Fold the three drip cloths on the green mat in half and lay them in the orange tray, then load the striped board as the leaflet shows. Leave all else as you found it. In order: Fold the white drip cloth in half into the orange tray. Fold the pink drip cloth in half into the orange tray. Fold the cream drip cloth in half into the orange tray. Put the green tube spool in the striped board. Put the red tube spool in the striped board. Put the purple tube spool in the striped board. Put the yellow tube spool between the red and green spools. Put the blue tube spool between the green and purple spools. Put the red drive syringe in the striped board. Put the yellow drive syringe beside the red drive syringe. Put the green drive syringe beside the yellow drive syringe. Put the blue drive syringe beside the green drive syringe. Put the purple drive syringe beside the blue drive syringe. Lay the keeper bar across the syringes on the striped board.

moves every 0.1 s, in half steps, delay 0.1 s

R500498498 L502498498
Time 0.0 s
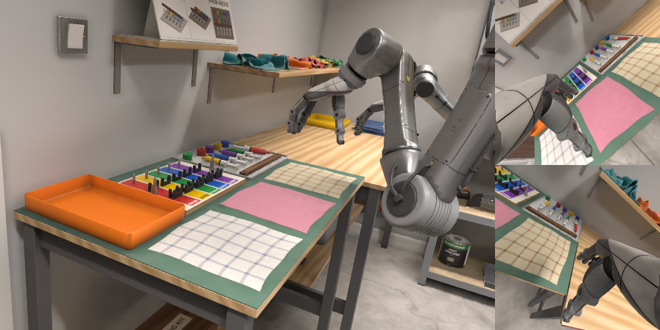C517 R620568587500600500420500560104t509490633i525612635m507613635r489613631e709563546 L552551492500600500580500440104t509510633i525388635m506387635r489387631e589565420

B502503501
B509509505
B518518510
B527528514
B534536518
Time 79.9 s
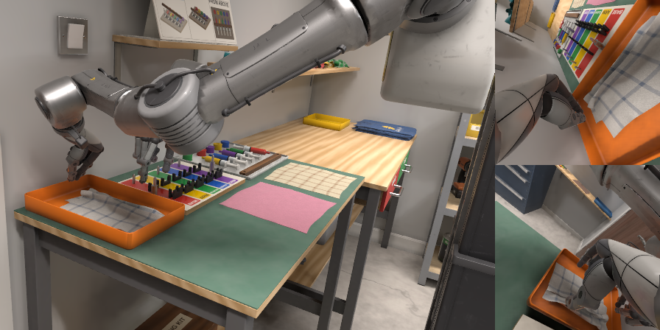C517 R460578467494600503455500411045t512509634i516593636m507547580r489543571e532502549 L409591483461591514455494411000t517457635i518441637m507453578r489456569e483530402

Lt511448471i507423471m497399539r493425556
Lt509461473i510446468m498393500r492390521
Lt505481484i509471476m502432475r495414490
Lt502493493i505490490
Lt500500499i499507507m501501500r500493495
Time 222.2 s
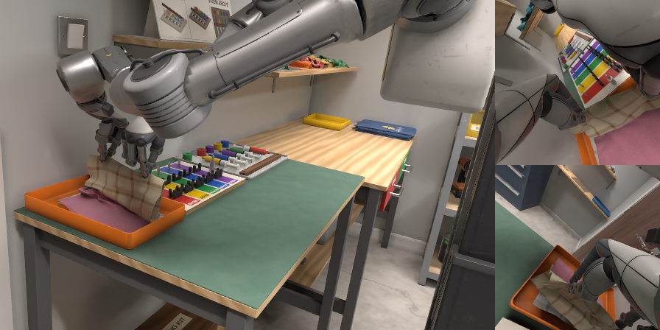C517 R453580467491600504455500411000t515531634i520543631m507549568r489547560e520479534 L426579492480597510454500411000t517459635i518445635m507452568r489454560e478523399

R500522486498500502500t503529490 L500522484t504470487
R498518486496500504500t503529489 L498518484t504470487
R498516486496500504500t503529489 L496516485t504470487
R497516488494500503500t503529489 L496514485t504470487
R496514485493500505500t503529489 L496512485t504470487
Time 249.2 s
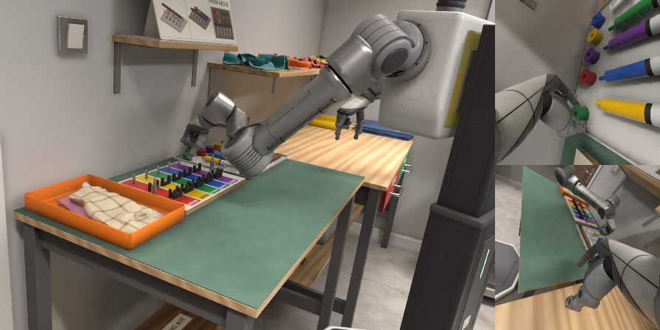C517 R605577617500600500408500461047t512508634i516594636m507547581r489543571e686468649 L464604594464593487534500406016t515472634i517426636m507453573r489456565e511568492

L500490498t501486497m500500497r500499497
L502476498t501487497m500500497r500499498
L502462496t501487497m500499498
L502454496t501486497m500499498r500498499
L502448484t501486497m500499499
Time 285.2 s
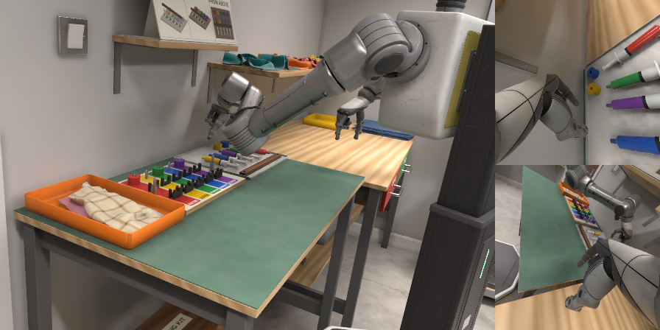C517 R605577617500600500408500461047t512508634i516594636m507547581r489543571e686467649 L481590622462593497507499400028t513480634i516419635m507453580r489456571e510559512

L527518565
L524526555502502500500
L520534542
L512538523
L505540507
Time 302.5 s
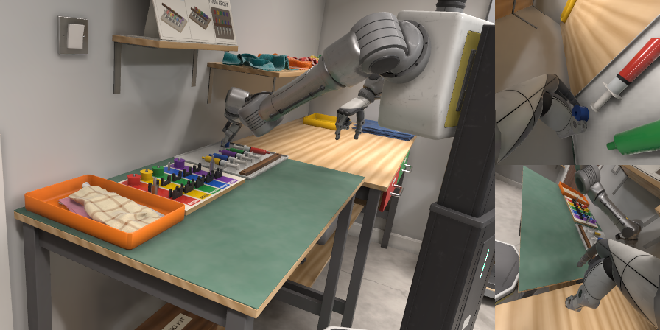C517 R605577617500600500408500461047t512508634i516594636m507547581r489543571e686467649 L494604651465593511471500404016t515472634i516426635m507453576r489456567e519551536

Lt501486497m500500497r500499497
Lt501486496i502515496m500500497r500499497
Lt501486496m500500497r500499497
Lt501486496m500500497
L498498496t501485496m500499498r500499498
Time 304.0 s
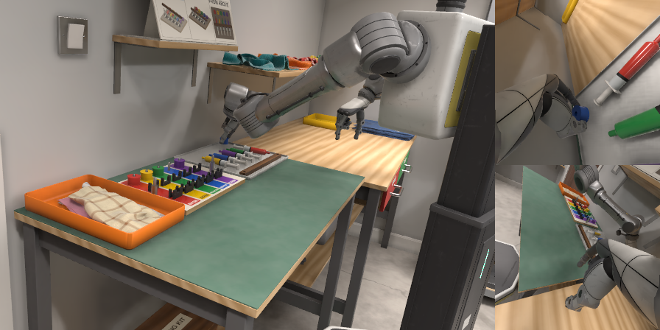C517 R605577617500600500408500461047t512508634i516594636m507547581r489543571e686467649 L492599647464593512471501404017t515472634i517426635m507451568r489454560e516552532

L467480430t501485496
L461482419t501485496
L459482415498494500500t501485496
L457482413498484500500t500485496
L459480413500474500500t500485496
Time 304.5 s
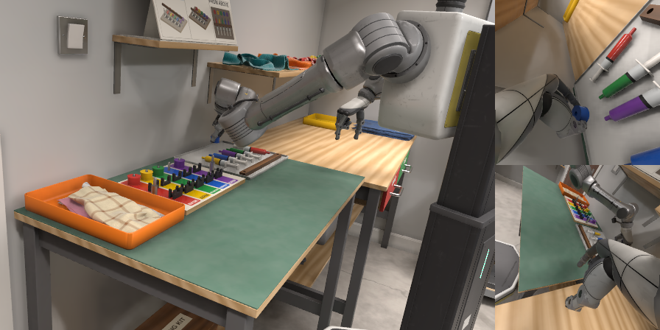C517 R605577617500600500408500461047t512508634i516594636m507547581r489543571e686467649 L483594628464593510473500404017t515472634i517426635m507451568r489454560e507555515

L459480413500468500500t500485496
L457480411498464500500t500485496
L455480411498462500500t500485496
L458482409500462500500t500485496
L460484409500462500500t500485496
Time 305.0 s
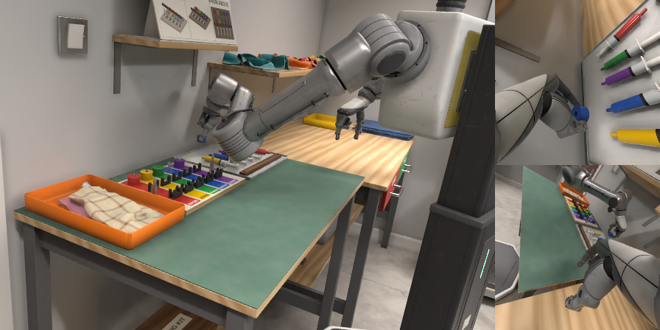C517 R605577617500600500408500461047t512508634i516594636m507547581r489543571e686468649 L473590606463593500502501400017t515472634i517426635m507451568r489454560e505560498

L460486407498460500500t500485496
L462490409498460500500t500485496
L464492408498468500500t500485496
L470496408498478500500t500485496
L476498407498486502500t500485496
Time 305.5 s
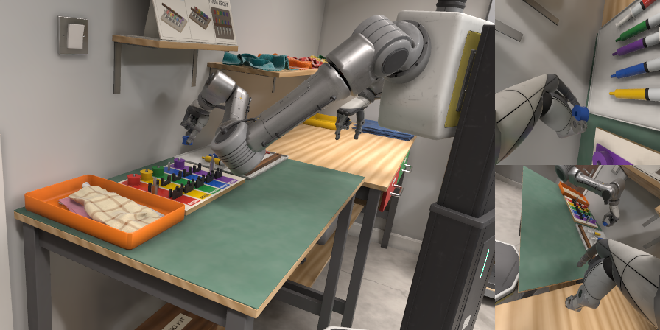C517 R605577617500600500408500461047t512508634i516594636m507547581r489543571e686468649 L463587582465593489532501405017t515472634i517426635m507451568r489454560e505563484

L482500407t500485496
L485500412500498500500t500485496
L487502420t500485496
L485506432t500485496
L484510442t500485496
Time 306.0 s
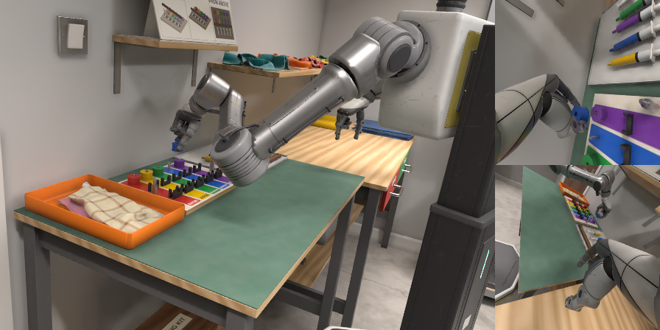C517 R605577617500600500408500461047t512508634i516594636m507547581r489543571e686468649 L459587561465593487536501407017t515472634i517426635m507451568r489454560e507563464

L485514454t500485496
L488516464t500485496
L492514477t500485496
L497506488t500485496
Lt500485496
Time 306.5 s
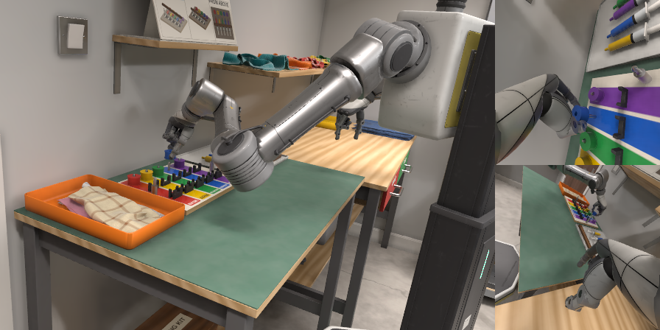C517 R605577617500600500408500461047t512508634i516594636m507547581r489543571e686468649 L455591552465593487536500407017t515472634i517426635m507451568r489454560e508562454

Lt500485496
Lt500485496
Lt500485496
Lt500485496
L502498500t500485496
Lt500485496
Lt500485496
Lt500485496
Lt500485496
L500500498t500485496
L500504500t500485496
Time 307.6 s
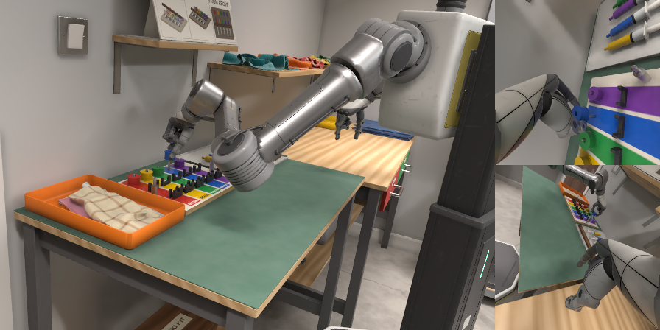C517 R605577617500600500408500461047t512508634i516594636m507547581r489543571e686468649 L455591552465593487536500407017t515472634i517426635m507451568r489454560e509562454

L498508500t500485496
L500508498t500485496
L500510498t500485496
L502510498t500485496
L500510498t500485496
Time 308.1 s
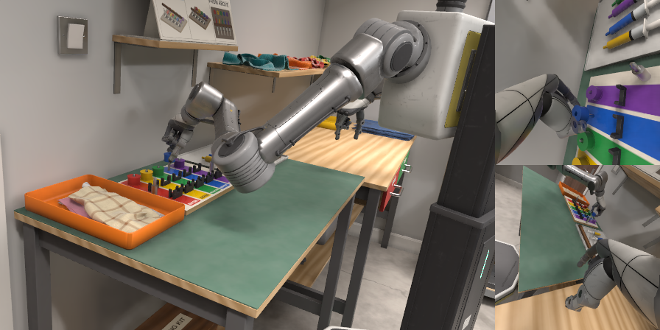C517 R605577617500600500408500461047t512508634i516594636m507547581r489543571e686468649 L455593552465593487536500407017t515472634i517426635m507451568r489454560e509563454

L500510498t500485496
L502510500t500485496
L502510500t500485496
L502510498t500485496
L502510498t500485496
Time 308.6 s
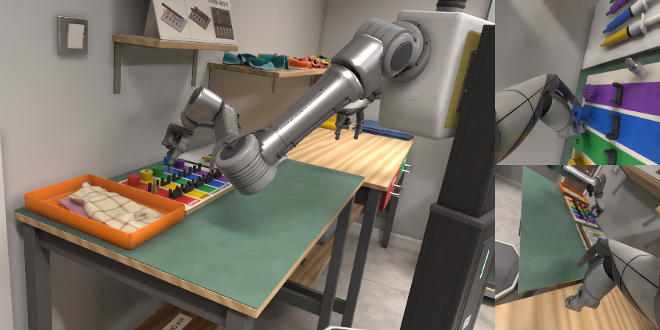C517 R605577617500600500408500461047t512508634i516594636m507547581r489543571e686468649 L455597552465593487536500407017t515472634i517426635m507451568r489454560e510564454

L502510498t500486496
L500510498t500486496
L500510498t500485497
L502510498t500485497
L502508498t500485497
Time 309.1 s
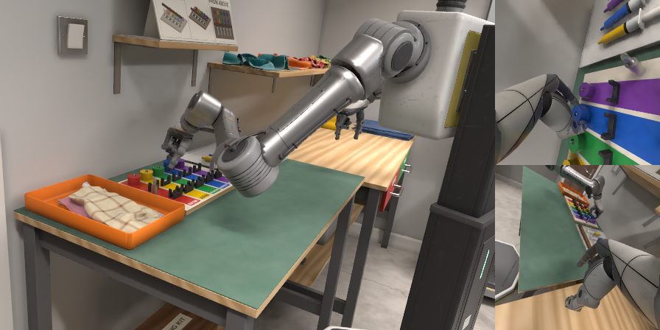C517 R605577617500600500408500461047t512508634i516594636m507547581r489543571e686468649 L455600552465593487536500407018t515472634i517426635m507451568r489454560e511565454

Lt500485496
L500500498t500485496
Lt500485496
Lt500485496
Lt500489498i501511498
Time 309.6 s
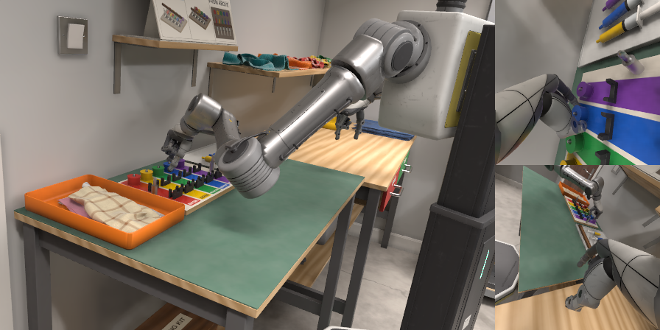C517 R605577617500600500408500461047t512508634i516594636m507547581r489543571e686468649 L455601552465593487536500407018t515472634i517426635m507451568r489454560e512566454

Lt500496499i500504499
Lt500501500i500499500
hold
Lt500501500
Li500499500
Lt499503500i500497500
Lt499507500i500493500m500501503r500501503
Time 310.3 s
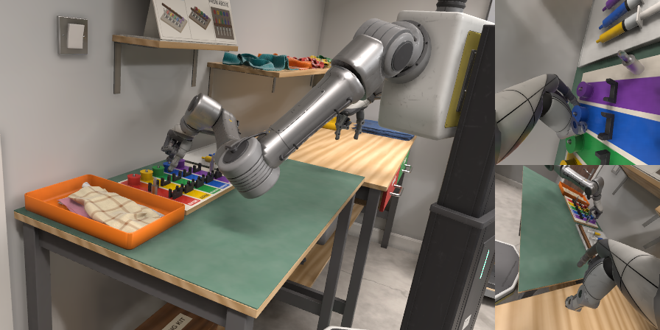C517 R605577617500600500408500461047t512508634i516594636m507547581r489543571e686468649 L455601552465593487536500407021t514474634i516424635m507451568r489454560e512566454

Lt499506500m500502507r500502506
Li500497500m500502508r500503507
Lt500501500m500501508r500502507
Lm500500505
Lr500500503
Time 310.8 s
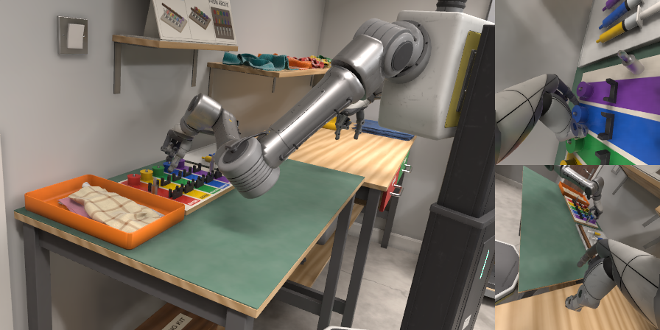C517 R605577617500600500408500461047t512508634i516594636m507547581r489543571e686468649 L455601552465593487536500407029t513481634i516418635m507453577r489457568e512566454

Lm500500502
Lm500500501
hold
Lr500500501
L502496500
L502486500
L502472498
L500460498
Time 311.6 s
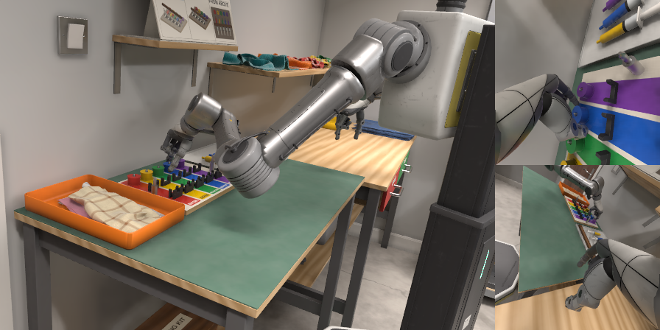C517 R605577617500600500408500461047t512508634i516594636m507547581r489543571e686468649 L455600552465593487536500407029t513481634i516418635m507453580r489457572e512566454

L502456500
L510462505500502498500
L519468512500504496500
L537474528498506496500
L554478544499508494500t500499500
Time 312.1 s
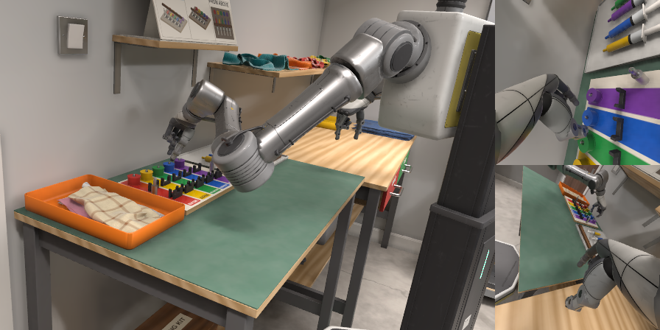C517 R605577617500600500408500461047t512508634i516594636m507547581r489543571e686468649 L457591553466593488535500406029t513481634i516418635m507453580r489457572e508563454

L558484557501512490500
L554492560502514486500t500499500i500501500
L549498564500518482500t500495499i500504499r500500499
L549500568500522478500t500498500i500502500r500499500
R500498498 L549500570502524478500t500497500i500503500
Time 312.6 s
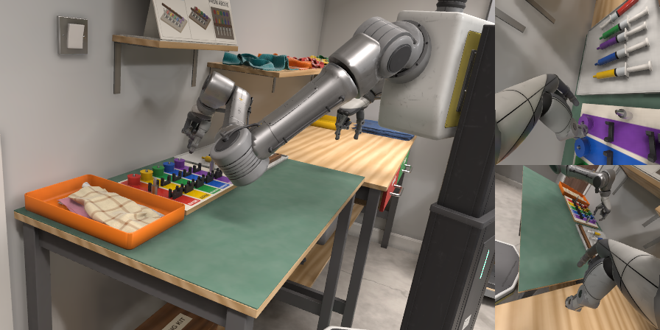C517 R605577617500600500408500461047t512508634i516594636m507547581r489543571e686468649 L470588567474596490524497403027t514479634i517419635m507453580r489457571e506563465

L551500570502526478500t500493499i500506499m500500497r500500498
L552502572503526476500t500499500i500501500m500499500r500501500
L554500574503524476500t500501500m500500501
L554502576503524476500r500500501
L554504576503526476500t500501500i499500500
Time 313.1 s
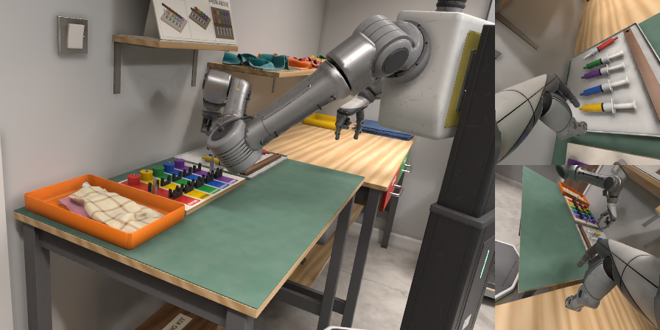C517 R605577617500600500408500461047t512508634i516594636m507547581r489543571e686467649 L484589586492600495502495400022t514475634i517422635m507453579r489457571e503561481

L552504576503526476500t500496500i500504500
L552506576503526476500t500499500i500501500
L552506576502524478500t500498500i500502500
L550506576502522480500t500501500i500499500
L550504574501514488500
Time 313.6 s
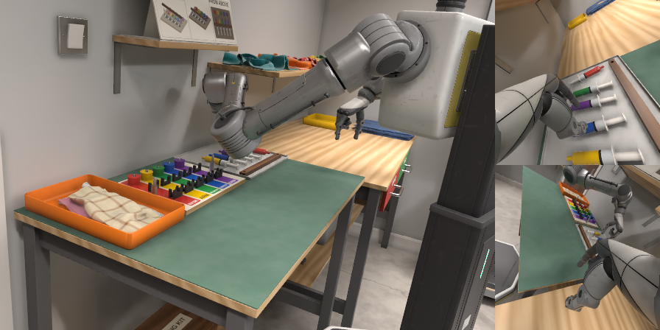C517 R605577617500600500408500461047t512508634i516594636m507547581r489543571e686467649 L498591606511599495478498402020t514474634i516423635m507453580r489457571e504558501

L550506574
L549506572
L545508571i500501500
L539508565
L536510560
